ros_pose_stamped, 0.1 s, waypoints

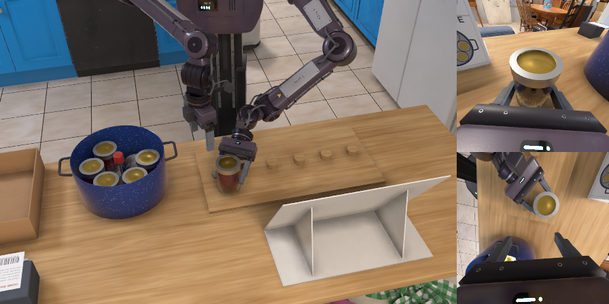R 567 -23 213, 0 0 -100, 84 54 0, 90. L 566 50 54, 85 -25 -46, -28 -96 0, 70. Base. Camera 1666 139 1115, -75 -6 -66, -6 100 -3
right_pose: {position: {x: 0.5668, y: -0.0232, z: 0.2132}, orientation: {x: -0.482, y: -0.876, z: 0.001, w: 0.002}}
right_gripper: {position: 0.0896}
left_pose: {position: {x: 0.5656, y: 0.0503, z: 0.0537}, orientation: {x: 0.845, y: -0.121, z: 0.515, w: 0.074}}
left_gripper: {position: 0.0702}
base: {forward: 0.0000, left: 0.0000, turn_left: 0.000}

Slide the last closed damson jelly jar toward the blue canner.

right_pose: {position: {x: 0.5729, y: 0.0085, z: 0.2072}, orientation: {x: -0.406, y: -0.914, z: 0.000, w: -0.002}}
left_pose: {position: {x: 0.5698, y: 0.0169, z: 0.0498}, orientation: {x: 0.838, y: -0.140, z: 0.520, w: 0.090}}
left_gripper: {position: 0.0553}
base: {forward: -0.0003, left: 0.0001, turn_left: 0.001}
